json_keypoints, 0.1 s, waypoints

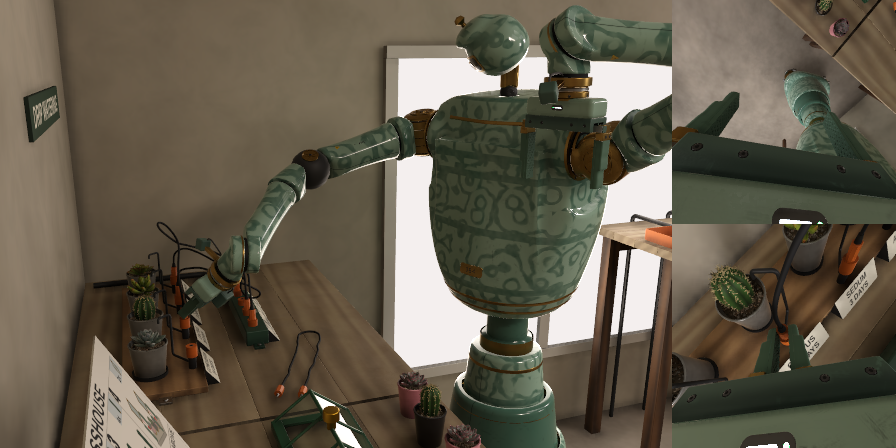R 653 -371 81, 34 -64 -69, -88 -48 1, 13. L 330 308 431, 0 0 -100, 1 -100 0, 110. Base. Camera 1240 854 613, -62 -75 -25, -77 64 -1
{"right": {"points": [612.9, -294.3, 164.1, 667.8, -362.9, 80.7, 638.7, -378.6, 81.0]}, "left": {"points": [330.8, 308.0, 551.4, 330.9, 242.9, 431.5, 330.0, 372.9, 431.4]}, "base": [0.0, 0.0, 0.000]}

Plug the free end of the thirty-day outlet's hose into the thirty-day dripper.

{"right": {"points": [613.2, -294.2, 165.6, 662.0, -364.9, 81.2, 644.4, -374.4, 81.3]}, "left": {"points": [329.6, 308.7, 551.4, 329.7, 243.7, 431.4, 329.6, 373.7, 431.4]}, "base": [0.0, -0.3, 0.000]}
